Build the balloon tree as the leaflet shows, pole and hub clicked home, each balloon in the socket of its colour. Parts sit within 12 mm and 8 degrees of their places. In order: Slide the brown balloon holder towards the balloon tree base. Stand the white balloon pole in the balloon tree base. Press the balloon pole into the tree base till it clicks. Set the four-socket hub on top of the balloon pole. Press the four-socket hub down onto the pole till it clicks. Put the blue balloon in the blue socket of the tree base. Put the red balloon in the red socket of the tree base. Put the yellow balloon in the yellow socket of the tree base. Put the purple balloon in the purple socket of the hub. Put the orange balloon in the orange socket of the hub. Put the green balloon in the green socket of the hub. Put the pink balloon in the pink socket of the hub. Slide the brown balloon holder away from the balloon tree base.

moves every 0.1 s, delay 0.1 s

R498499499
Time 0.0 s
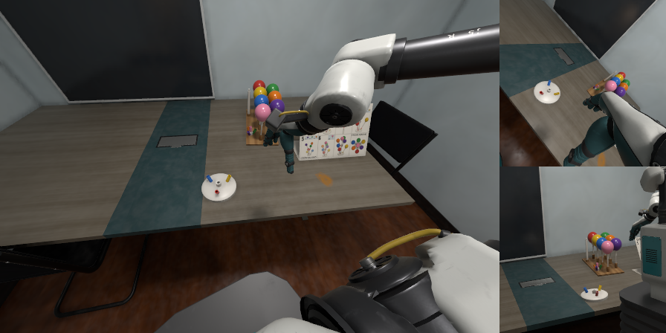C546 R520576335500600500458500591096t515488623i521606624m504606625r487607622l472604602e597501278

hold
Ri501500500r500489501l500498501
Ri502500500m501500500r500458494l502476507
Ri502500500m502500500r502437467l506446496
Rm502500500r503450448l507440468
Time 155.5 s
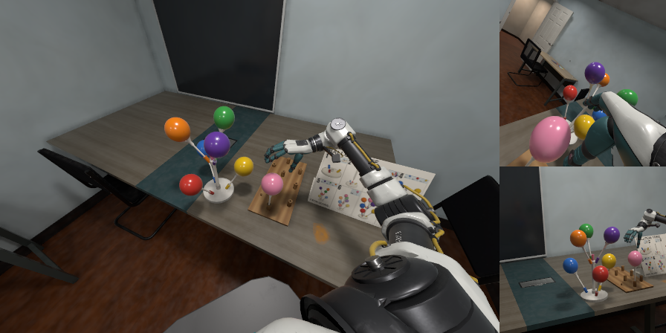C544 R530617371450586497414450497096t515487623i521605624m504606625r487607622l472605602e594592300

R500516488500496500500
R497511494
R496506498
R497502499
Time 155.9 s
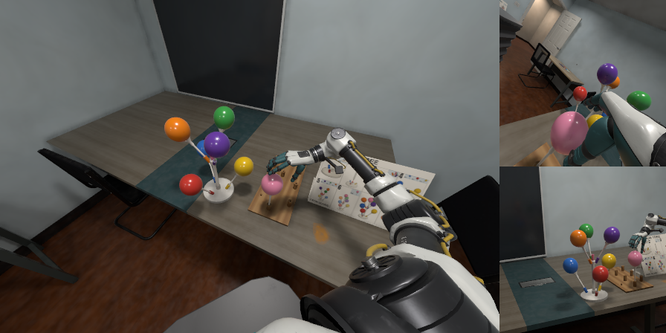C544 R532624365450586495414450491096t515487623i521605624m504606625r487607622l472605602e596593297

hold
hold
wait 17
R497503499
R494508499
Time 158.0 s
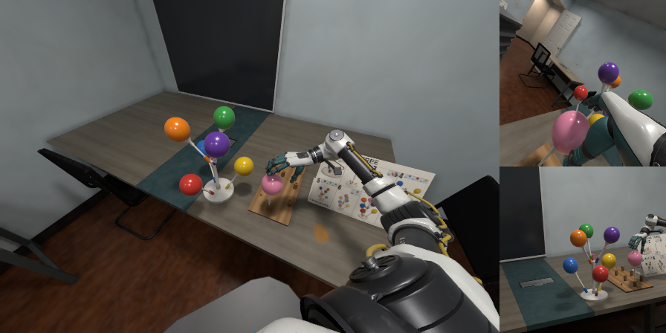C544 R531625365450587495414450491096t515487623i521605624m504606625r487607622l472605602e595594297

R489514498
R487519498
R486520497
R488518498t500510502i500495501m500494500r500494500l500496502
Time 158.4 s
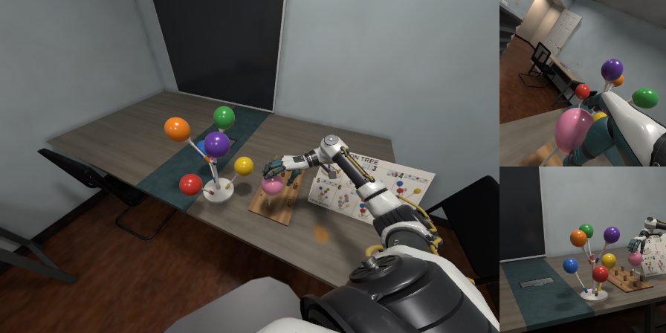C544 R528631365450586495414450491096t515487623i521605624m504606625r487607622l472605602e592599296

R491514498i500489501m500488500r500488500l500491505
R493509499t500508501
R496505499t499500500i500503499m500495500r500495500l500498501
Rt500504501i500503500m501500500r500498500l500498501
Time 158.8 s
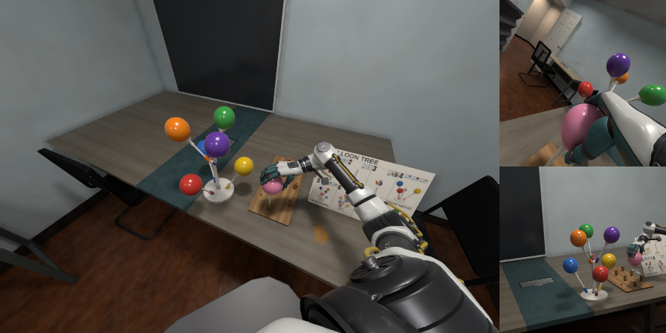C544 R524637365450586495414450491088t515495624i521597626m504597625r487597622l472597606e588604296

R499500499t500509502i500499501
Rt500513502i500491502m500499500
Rm500497500r500498500
Ri499492502m500496501
Rr501497500
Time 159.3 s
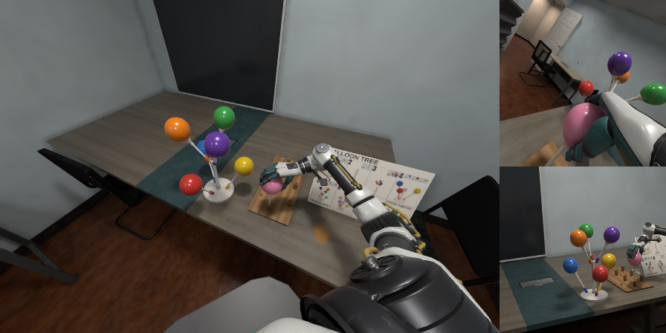C544 R524638365450587495414450491086t515498625i521600626m504598625r487595622l472595607e587604296

hold
Rr500497500
R499499500
hold
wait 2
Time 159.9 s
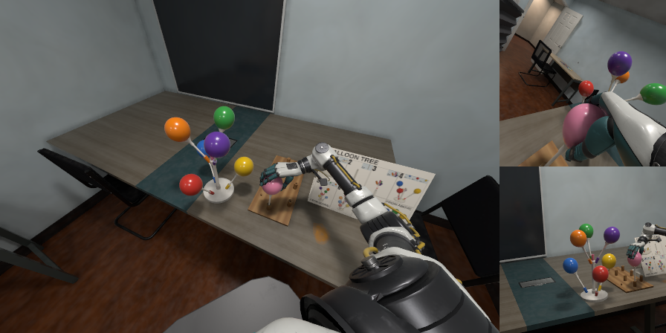C544 R523638365450587495414450491085t516498625i521599626m504596626r487593621l472595607e587605296

R499493499t500507501i500497501m500499500r500499500
R499486499t500506501
R499477499t500504500i500498500m500500499
R499471499
R499466500t500503501m500501500r500500501
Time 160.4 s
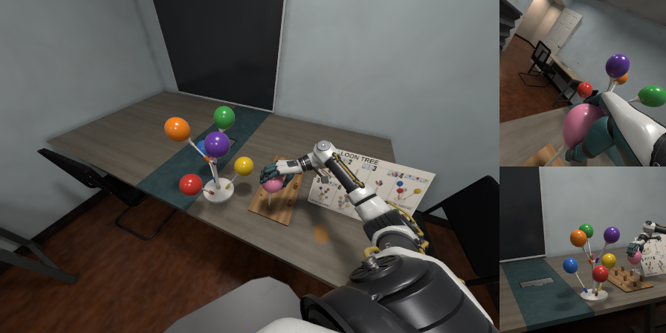C544 R523634365450587495414450491085t516498625i521600626m504596626r487593621l472595607e589602296

R497463501501501500500t499504500i500497500m500499500r500498500l501499501
R491457506501501499500t499503500r500499500
R484453510501502498500
R477451515502502498500t500503500m500498500r500498500l500499500
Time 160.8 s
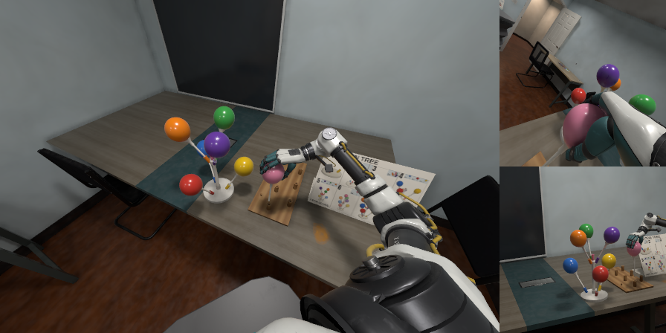C544 R522619366451587496413451491083t515499625i521597626m504596625r487593622l473594607e592596299

R473453518503503498500t500504500
R471453518503504497500
R470454516503505497500l500500501
R470454515503505498500
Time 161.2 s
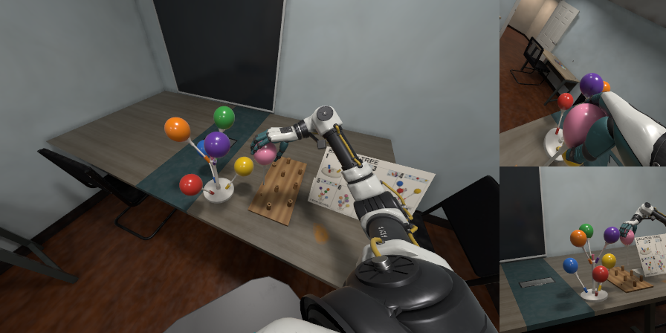C544 R512600373454589501411454493083t515499624i521597626m504595625r487593621l473593607e581597308

R468454515502504499500
R466456516
R463460516500501501500
R459465517499501502500
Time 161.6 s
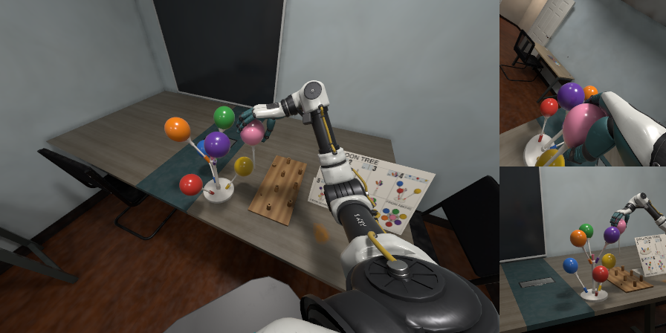C544 R500582380456590505410456497082t515499624i521597626m504595625r487593621l473593608e562595320

R455469516
R452473515499501502500
R451477514
R450481514499500502500
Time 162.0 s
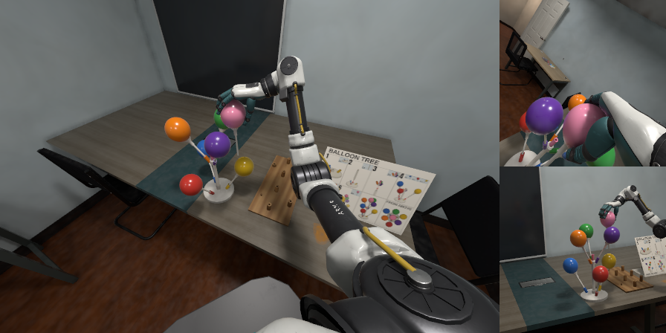C544 R484570387454589504411454498082t515499624i521597626m504595625r487593621l473593608e539587328

R451485513
R456492511500501501500
R465498508500501501500
R479507505
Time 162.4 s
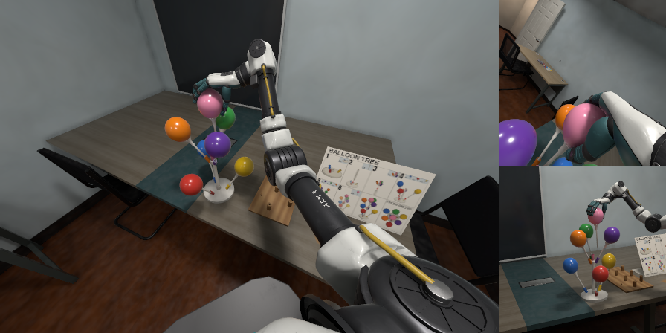C544 R462563393452588502412452500082t515499624i521597626m504595625r487593621l473593608e521575330

R491512502
R498512500
R499507498
R499502498
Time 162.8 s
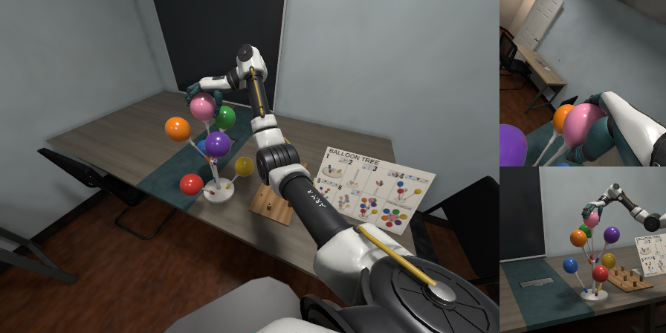C544 R457568395452588502412452500082t515499624i521597626m504595625r487593621l473593608e517575329

hold
hold
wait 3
R500498497
hold
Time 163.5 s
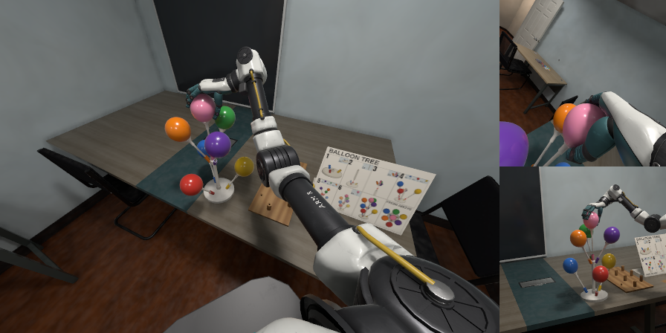C544 R456569395452588502412452500082t515499624i521597626m504595625r487593621l473593608e517576329

R500498497
hold
hold
R501501496501500501500
R502504494501500502500
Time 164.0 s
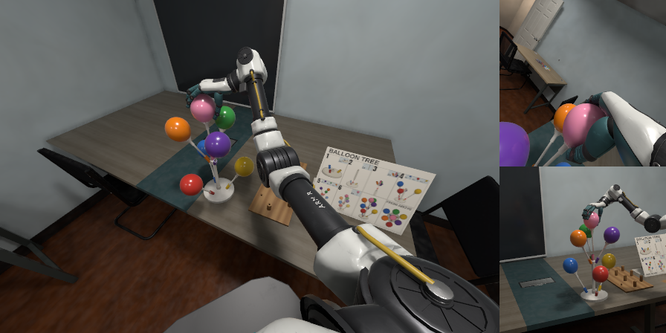C544 R457569395452588502412452500082t515499624i521597626m504595625r487593621l473593608e517576329

R502507495501500502500
R500507497501500501500
R498506499
R497505499
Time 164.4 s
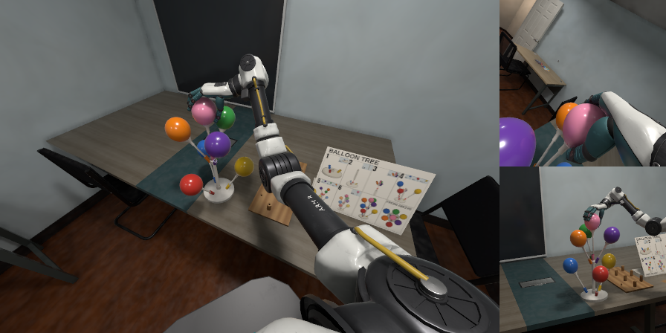C544 R457572394450586503414450499082t515499624i521597626m504595625r487593621l473593608e519581328

R497504500
R497505499
R498506499
R500507498t500505501i500498500m500498500l500499500
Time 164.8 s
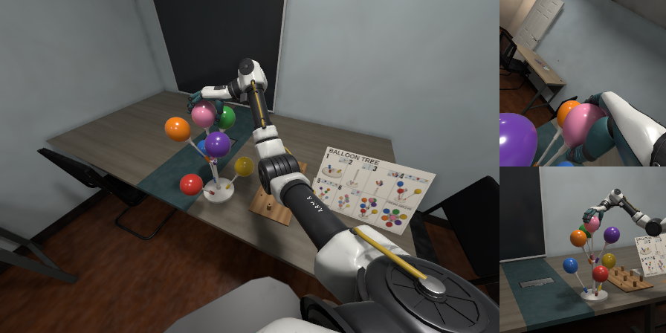C544 R456574394450586503414450499082t515499624i521597626m504595625r487593621l473593608e519582327

R501505497
R501503497
hold
hold
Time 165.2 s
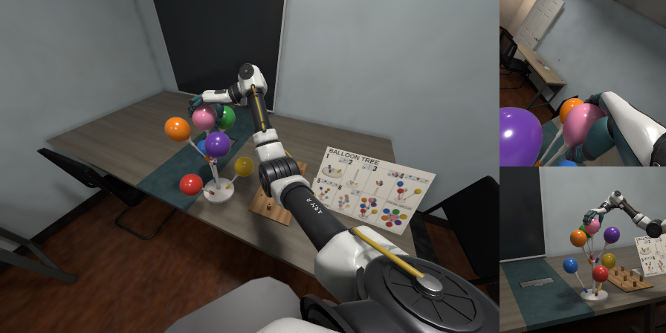C544 R457577394450586503414450499081t515499625i521596626m504595625r487593621l473592608e519584327

hold
R499501498t500509500i500497500m500497500r500498500
R499504498t501515501i500493501m500495500r500497500
R499507498t501518500i500492501m500494500r500496500
R499506499t500511501i500496501m500496500r500497500l500499501
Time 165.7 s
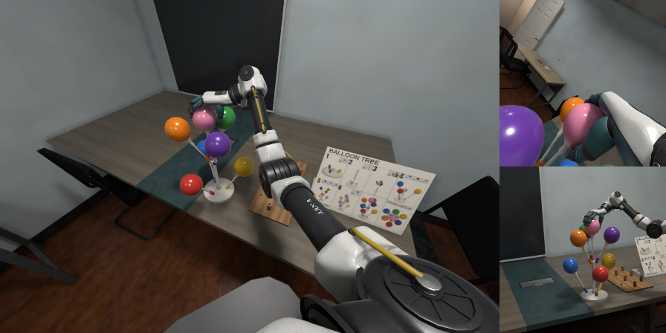C544 R457579394450586503414450499079t516501624i521594626m504595625r487592621l473592608e519585326

Rt500503500i500499500m500499500r500499500l500500501
Rt500498500i500502500m500502500r500502500l500501500
Rt500496500i500504500m500504500r500504500l500503499
Rt500495500i500506500m500506500r500506500l500506498
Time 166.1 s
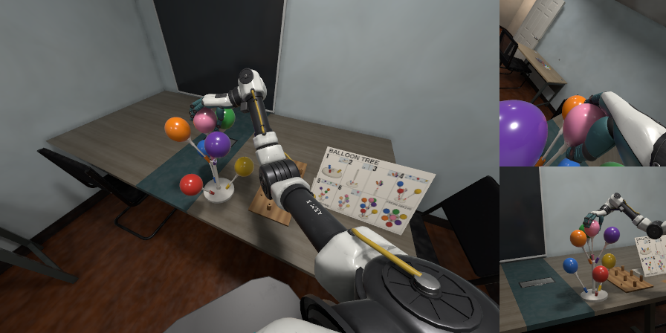C544 R457581394450586503413450499080t516500624i521594626m504595625r487592621l473591609e519585326

Rt499492499i500506499m500507500r500509500l500509496
R500499498l500509496
Ri500502500
Rt500499500
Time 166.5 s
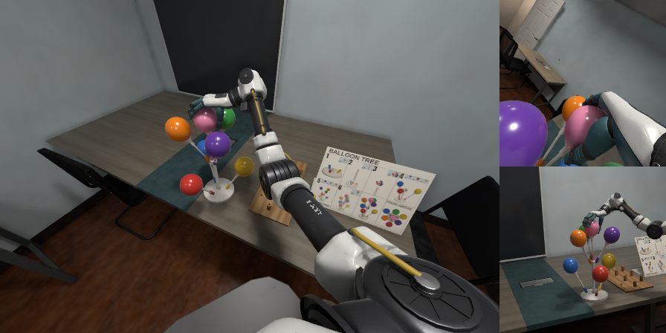C544 R457581394450586503414450499095t515492624i521602625m504602625r487602621l473600605e519586326

Rl499501499
hold
Rr501501500
R500497498t500497499i500503499m500503500r501504500l499505497
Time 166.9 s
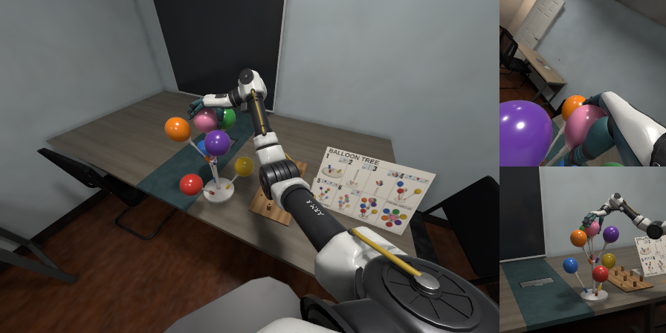C544 R457581394450586503414450499096t515491624i521603625m504603625r487603621l473600605e519586326

R502493498
R505488498
R510481497m500501500
R513476498500501500500
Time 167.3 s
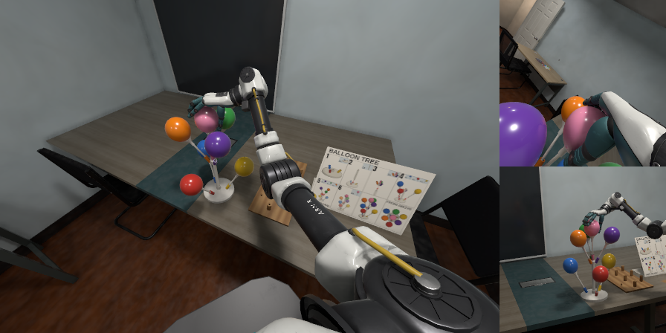C544 R458579394450586503414450499096t515488623i521605624m504606625r488607621l472601604e520585327

R515474502499505501500
R515474508498510502500
R517477512496514503500
R518478514495517503500
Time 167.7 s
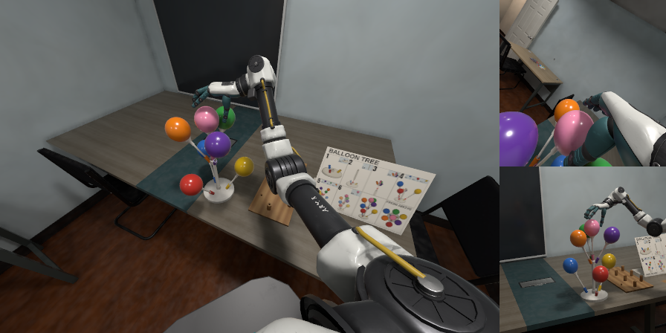C544 R463571395449586505414449504096t515488623i521605624m504606625r488607621l472601604e524582328

R518480515495518503500
R518480514496518503500
R519482514496518503500
R520483514495519503500
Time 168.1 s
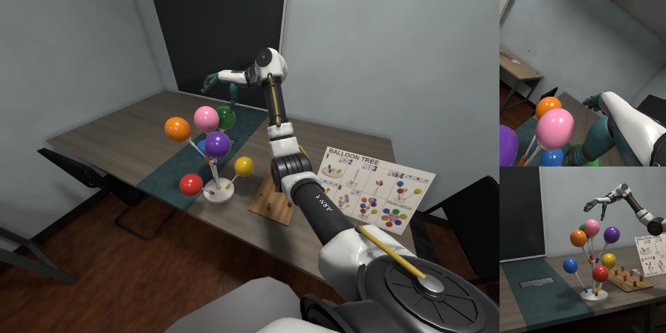C544 R471561402447584513421446530096t515488623i521605624m504606625r488607621l472601604e527582329

R520485513495519504500
R520485513496518504500
R521487513496518503500
R522487512495518503500
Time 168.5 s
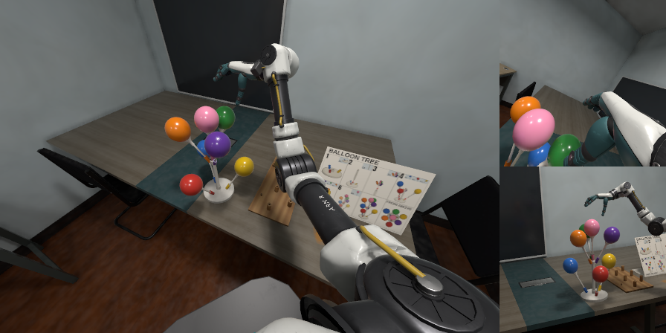C544 R480555409447582521436445553096t515488623i521605624m504606625r488607621l472601604e530582329

R523489511495518503500
R524490512495518503500
R525491511496518503500
R526492511496518503500
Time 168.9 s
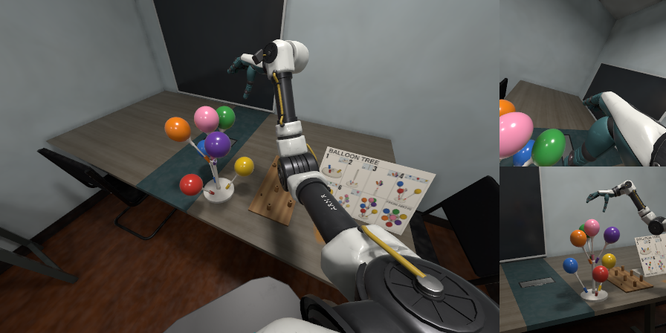C544 R490551415450582528455447572096t515488623i521605624m504606625r488607621l472602604e532582330

R528494510495518503500
R529495509495518503500
R531498508495518503500
R533500508495518503500
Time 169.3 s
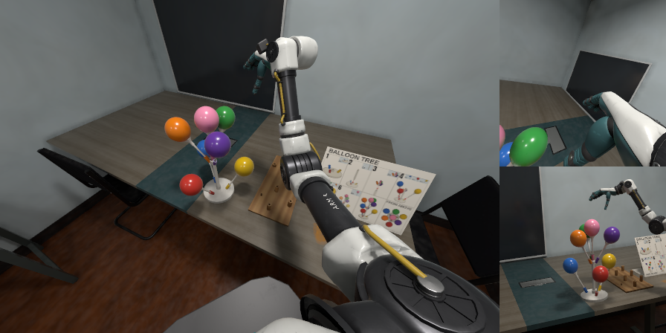C544 R502549421454582535477451584096t515488623i521605624m504606625r488607621l472602604e533581330

R536502507495519503500
R537504506496518503500
R540508505496518503500
R544510504495518503500
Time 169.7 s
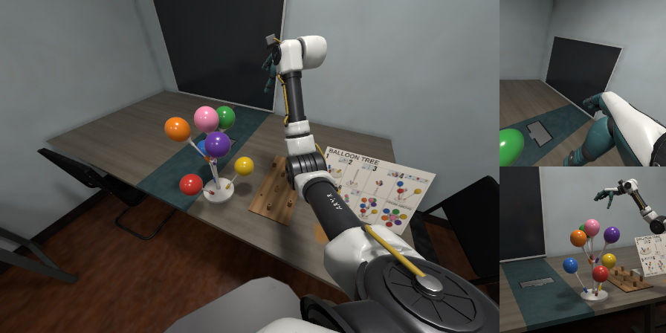C544 R517551424460582540503457590096t515488623i521605624m504606625r488607621l472602604e537582330

R542512501495516503500
R537512499497513502500
R525509498498508501500
R516506498499505500500
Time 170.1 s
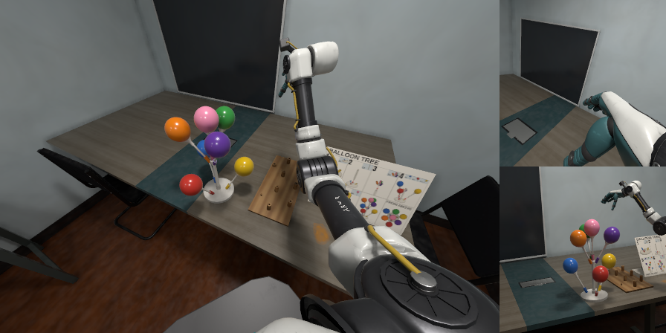C544 R534556426465583544525463590096t515488623i521605624m504606625r488607621l472602603e545584329

R506502498
R501499498500501500500
hold
hold
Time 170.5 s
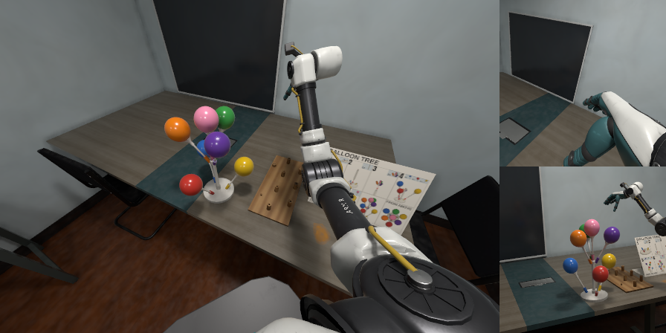C544 R538558426467583544529464589096t515488623i521605624m504606625r488607621l472602603e548586328

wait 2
B500499504
B498495516
Rl500502499 B496488532
B495482548
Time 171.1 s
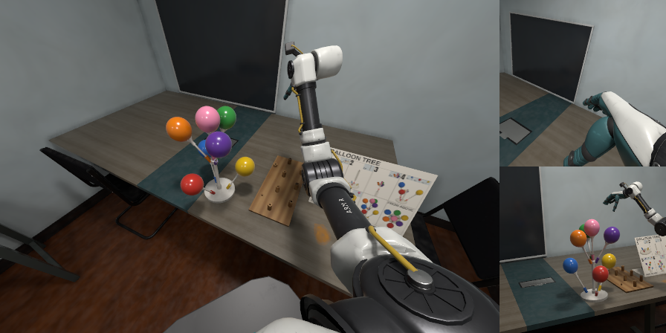C544 R539558426467583544529464589096t515488623i521605624m504606625r488607621l472603603e549586328

B494478561
B493476568
B493476569
B494476567
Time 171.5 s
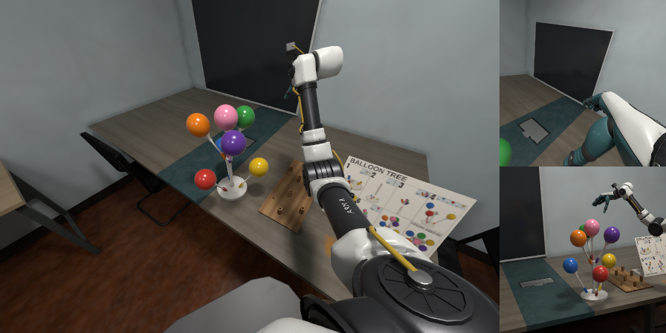C544 R539558426467583544530465589096t515488623i521605624m504606625r488607621l472604602e548585328

B495479560
B495484547
B496490532
B498495515
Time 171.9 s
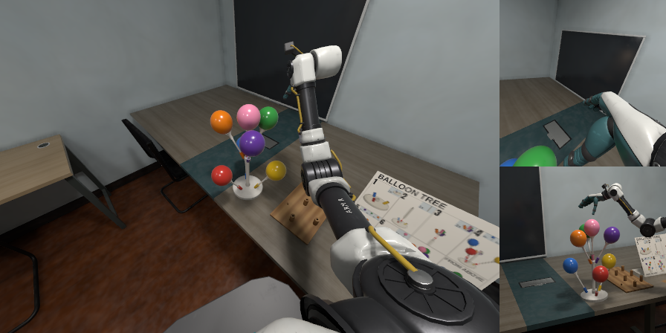C544 R538558426467583544529465589096t515488623i521605624m504606625r488607621l472604602e547585328

hold
hold
hold
hold
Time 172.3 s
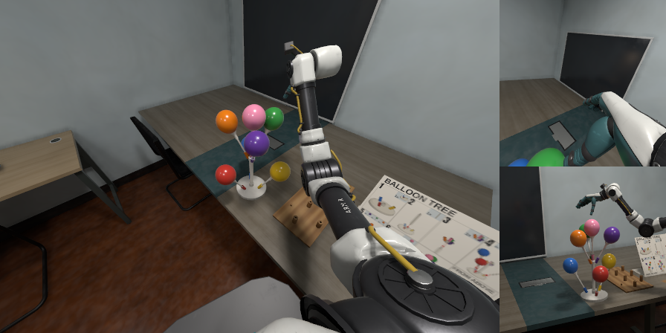C544 R538558426467583544529464589096t515488623i521605624m504606625r488607621l472604602e548586328

hold
hold
R499498498
hold
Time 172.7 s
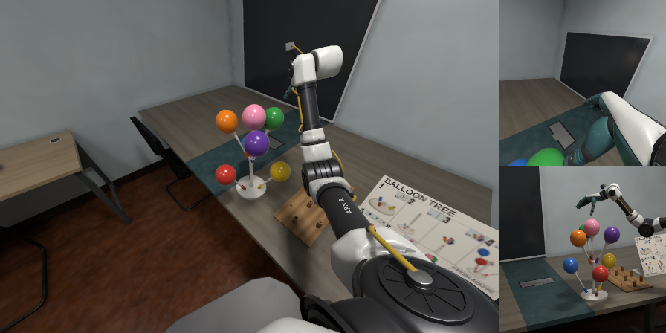C544 R538558426467583544529465589096t515488623i521605624m504606625r488607621l472604602e548586328

hold
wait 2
R500497498
Re500500502
Re499502504
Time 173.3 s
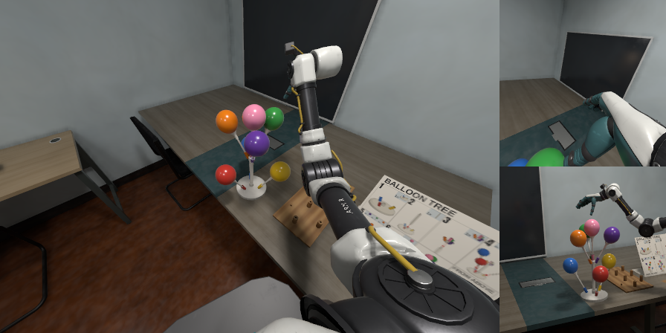C544 R538558426467583544529465589096t515488623i521605624m504606625r488607621l472604602e548586328

Re497504506
Re496504507
R499496498e496504508
Re495505508
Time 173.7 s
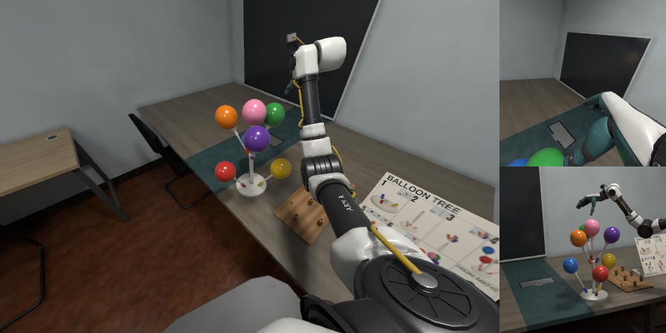C544 R539553425467583544529465589096t515488623i521605624m504606625r488607621l472604602e547582329

Re495505508
Re495505508
Re496504507
R499498498e497503506
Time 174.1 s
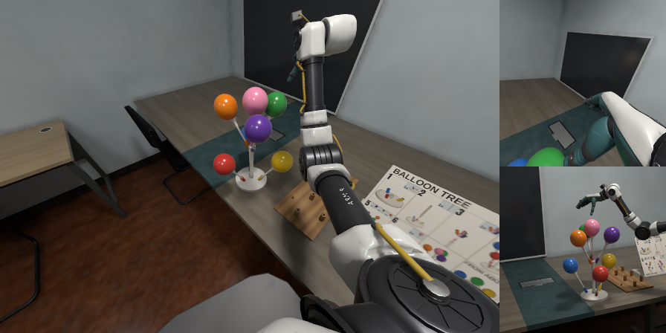C545 R540545423467584544529465589096t515488623i521605624m504606625r488607621l472604602e546577330

Re498503504
hold
hold
hold
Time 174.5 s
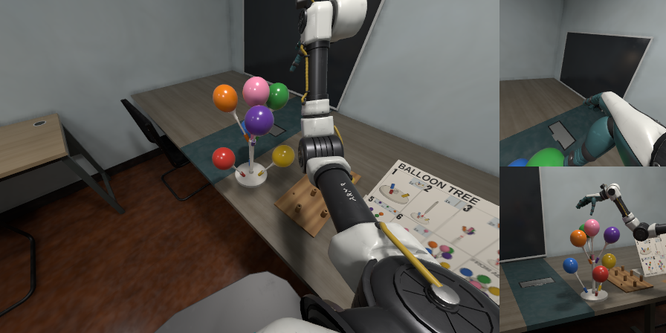C546 R541539422467583544529465589096t515488623i521605624m504606625r488607621l472604602e545571330

hold
hold
hold
hold
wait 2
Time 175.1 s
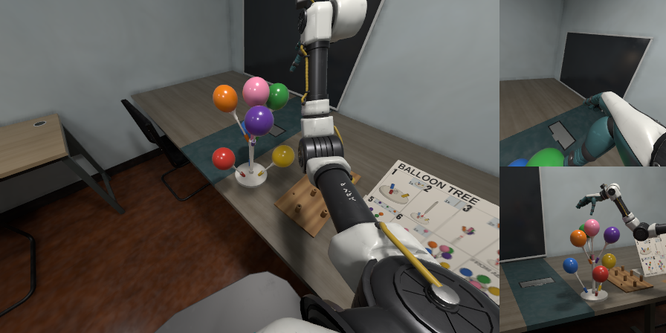C546 R540539422467583544529464589096t515488623i521605624m504606625r488607621l472604602e545572330

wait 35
Ri501501500m501500500r500492501l500499501
Rr500467497l502480507
Ri502500500m502500500r501440474l505448498
Rr502446449l507438471
Rr502471454l505460452
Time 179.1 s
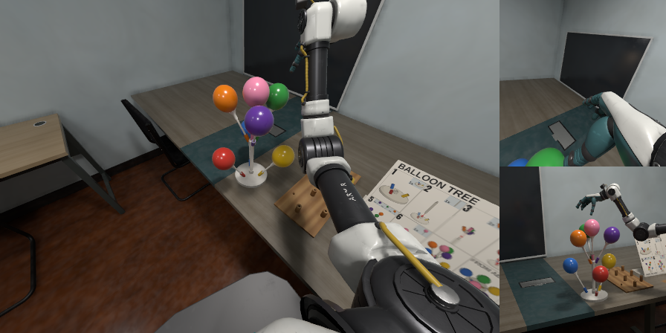C546 R540539422467583544529464589096t515488623i522605625m505606625r488569616l474579609e545572330

Rr501494473l501488463
Rl500501483
Rr500501496l501500497
Rr500500498l501500498
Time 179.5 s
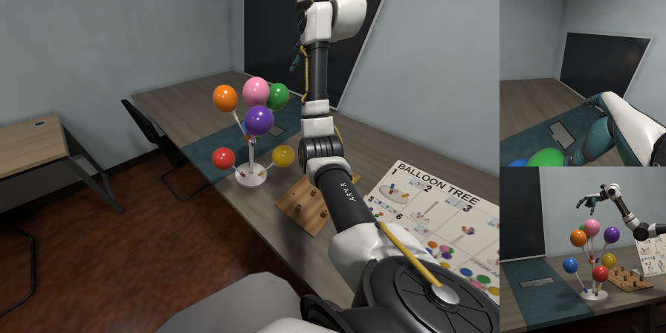C546 R540539422467583544529464589096t515488623i523604625m506606625r490540568l478539562e545572330

Rt500504501i500498500m500498500
R501501496500501500500t500518501i500489500m500488500r500500499
R504506493500503499500t500517501
R509515488500506498500t500514500i501493499m500488500
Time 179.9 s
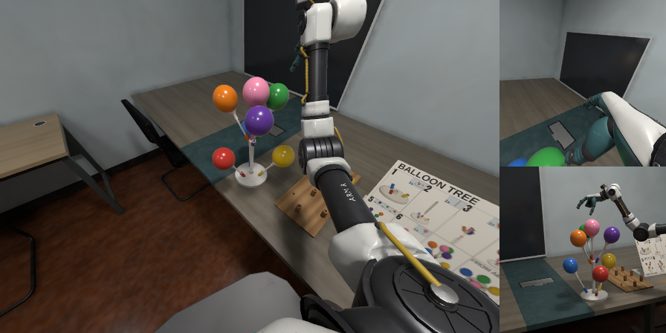C546 R541540421468583545530464588083t515499624i523595627m506599625r490540566l479539560e545572330

R513524482499508498500t500514500i501491499m500488500
R517532476499511498500t500508500i500488500m500488500
R520537471499513497500t500507500i500488500m500488500
R520540468499514497500t500510499i500497500m500497499r500500499l500500499
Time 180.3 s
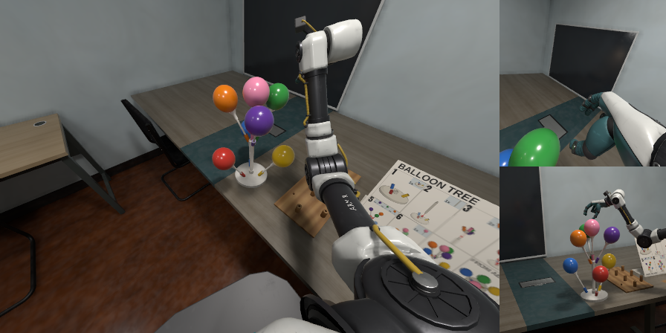C546 R547551414476585548541464584054t515514624i524583625m506584625r490540566l479539560e551584326

R519541466498515497500t500499500i500499500m501500500r500501500
R517540465498515498500t500510499i499493499m500493499r500500499
R515540465498514498500t500497500i500499500m500499500r500500501
R514541464498514499500t500509499i500495500m500496499r500500499
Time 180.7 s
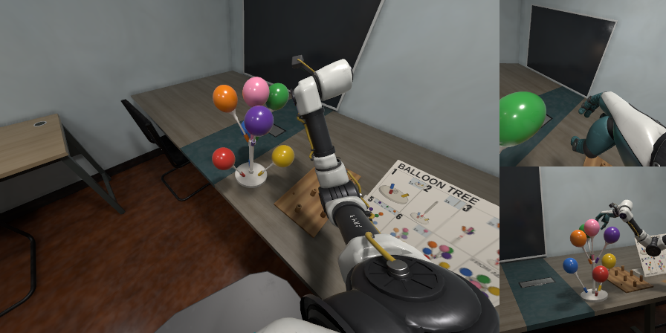C546 R556568401489586550556464574041t515521624i523576625m506577625r490540565l479539559e563599315

R512542464498514500500t500495501i500501501m500501501r500500501
R510543465498513501500
R508545468497513503500i500502500
R507548469497513504500
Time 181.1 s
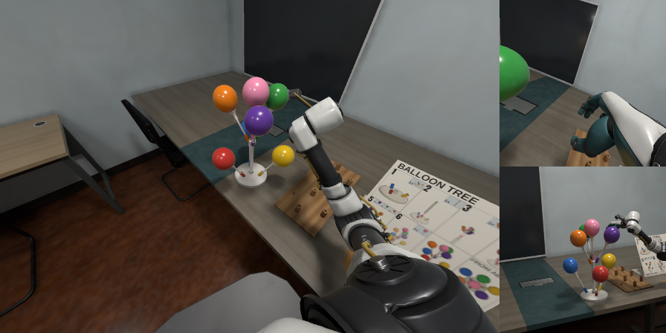C546 R561587386499587549569465563045t515518624i523577626m506578626r490540566l479539559e575609301

R505547471498513505500
R503547471498512506500
R500548470498511508500
R498546468498511508500
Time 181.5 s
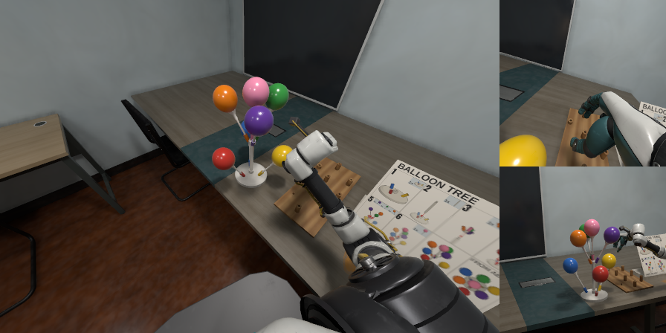C546 R563607375500588547582473550046t515517625i523578625m506578626r490540566l479539559e579616286

R496544465499510508500
R494542462499510508500
R492540460499509508500
R490538459498508508500
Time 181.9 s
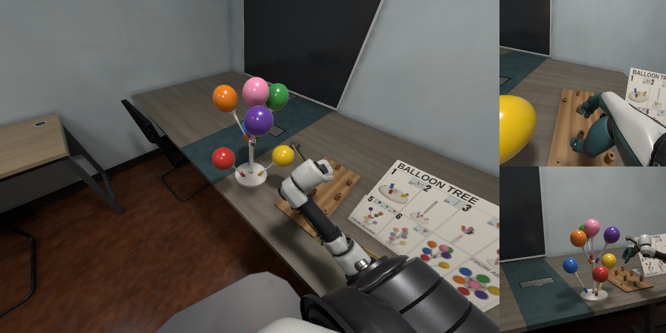C546 R562623362497589546590483540046t515517625i523578625m506578626r490540566l479539559e578624270

R489536458499507508500
R489533462499507507500
R490530466499506506500
R492524476499504504500
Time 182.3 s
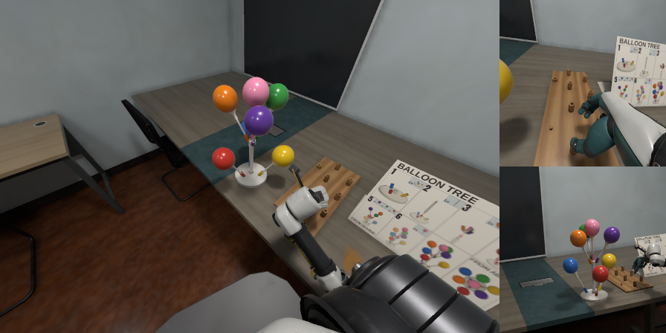C546 R558641344492589546596495528046t515517625i523578625m506578626r490540566l479539559e570631250

R494519486500502503500
R496513495
R497508500
R498503502
